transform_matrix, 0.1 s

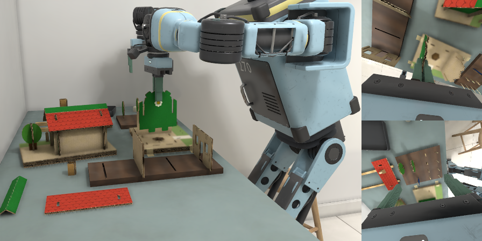R 415 -328 203, -2 0 -100, -100 1 2, 110. L 454 65 160, 0 0 -100, 16 -99 0, 3. Base. Camera 695 1144 361, -27 -93 -24, -96 28 1
right matrix: -0.009 -1.000 -0.018 0.415 -1.000 0.009 -0.002 -0.328 0.002 0.018 -1.000 0.203; gripper: 0.110
left matrix: 0.988 0.157 0.003 0.454 0.157 -0.988 0.004 0.065 0.003 -0.003 -1.000 0.160; gripper: 0.003
base: 0.000 0.000 0.000

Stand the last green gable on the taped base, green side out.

right matrix: -0.011 -1.000 -0.017 0.415 -1.000 0.011 -0.003 -0.328 0.003 0.017 -1.000 0.203
left matrix: 0.999 0.039 0.004 0.439 0.039 -0.999 0.003 0.051 0.004 -0.003 -1.000 0.137; gripper: 0.001
